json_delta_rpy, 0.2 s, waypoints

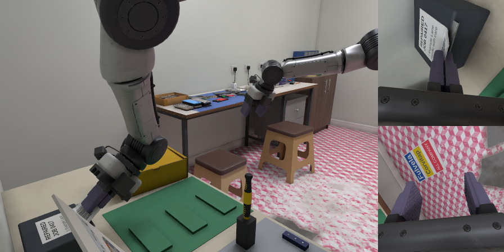R 583 32 148, 38 16 -91, 3 -99 -16, 64. L 273 649 90, -24 78 -58, 16 -55 -82, 0. Base. Camera -233 626 403, 89 -35 -30, -38 -93 -2

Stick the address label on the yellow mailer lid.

{"right": {"position": {"x": 0.0, "y": -0.5, "z": -0.3}, "rotation": {"roll": 0.3, "pitch": 0.1, "yaw": 0.4}}, "left": {"position": {"x": 0.0, "y": 0.0, "z": 7.0}, "rotation": {"roll": -0.1, "pitch": -0.1, "yaw": 0.6}}, "base": {"forward": -0.1, "left": 0.5, "turn_left": 0.0}}
